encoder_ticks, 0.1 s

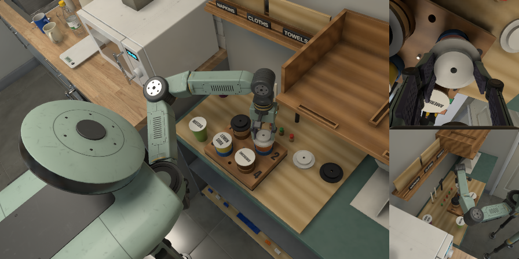R joints -57 107 77 112 62 95 96, 634 -32 150, -11 -6 -99, 44 -90 0, 53. Torso joints 600. Base. Camera 153 -484 1128, 27 55 -79, 72 -66 -21
1401,3267,2928,3321,2757,3133,3135,53,600,0,0,2048

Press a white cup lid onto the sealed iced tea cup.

1393,3282,2930,3346,2772,3113,3078,43,600,0,0,2048
